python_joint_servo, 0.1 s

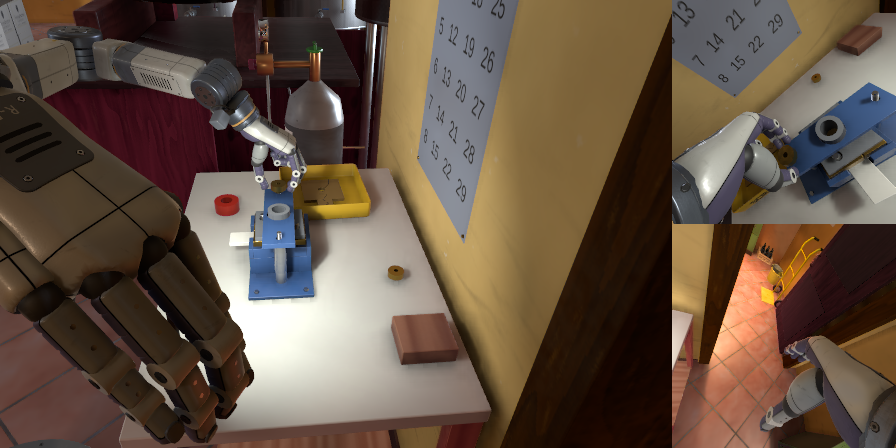R joints 97 13 -57 79 55 -106 52, 623 -35 399, 0 0 -100, 100 0 0, 96, tips 15 -12 123, 21 106 124, 4 106 125, -13 107 122, -28 104 102. L joints 97 114 -101 117 65 -56 35, 369 575 128, -1 0 -100, -91 -42 0, 37, tips 15 -21 125, 24 -73 126, 6 -73 125, -10 -40 66, -22 -39 60. Torso joints 638. Base. Camera 785 -161 598, -30 77 -56, 92 38 3
right.servo_j([1.696, 0.228, -1.003, 1.370, 0.965, -1.842, 0.908])
right.gripper.move(0.096)
right.move_thumb(0.015, -0.012, 0.123)
right.move_index(0.021, 0.106, 0.124)
right.move_middle(0.004, 0.106, 0.125)
right.move_ring(-0.013, 0.107, 0.122)
right.move_little(-0.028, 0.104, 0.102)
left.servo_j([1.697, 1.995, -1.763, 2.043, 1.141, -0.974, 0.603])
left.gripper.move(0.037)
left.move_thumb(0.015, -0.021, 0.125)
left.move_index(0.024, -0.073, 0.126)
left.move_middle(0.006, -0.073, 0.125)
left.move_ring(-0.010, -0.040, 0.066)
left.move_little(-0.022, -0.039, 0.060)
torso.move(0.638)
base.move(0.000, 0.000, 0.000)

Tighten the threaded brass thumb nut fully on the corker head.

right.servo_j([1.694, 0.229, -1.003, 1.370, 0.964, -1.841, 0.908])
left.servo_j([1.717, 1.909, -1.796, 2.112, 0.889, -1.256, 1.210])
left.move_thumb(0.016, -0.020, 0.125)
left.move_ring(-0.010, -0.040, 0.065)
left.move_little(-0.021, -0.039, 0.060)
